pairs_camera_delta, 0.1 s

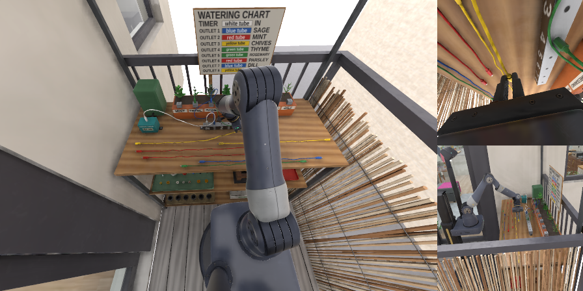R 144 -82 825, 52 47 71, -7 -81 59, 11. Base. Camera 697, 0 -58 -81

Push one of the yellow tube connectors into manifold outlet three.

position x=-4 y=-13 z=-8 rotation rx=+0.0 ry=-4.8 rz=+7.8 grip=-11 | base forward=+0 left=+0 turn_left=+0.0
